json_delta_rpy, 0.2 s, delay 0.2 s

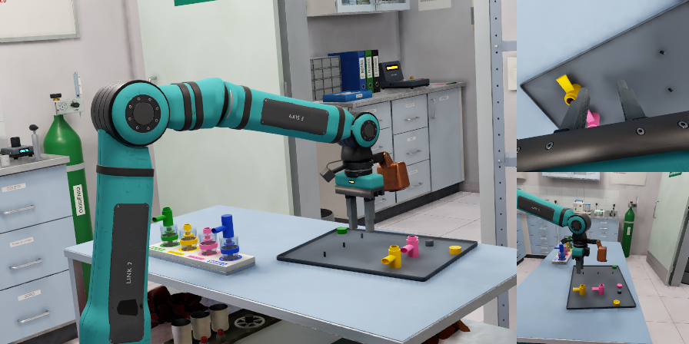R 670 -178 99, 0 0 -100, 18 98 0, 40. Camera -708 -1081 530, 74 65 -17, 64 -76 -8

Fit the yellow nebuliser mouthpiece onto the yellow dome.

{"arm": {"position": {"x": 3.3, "y": -13.4, "z": -3.0}}}
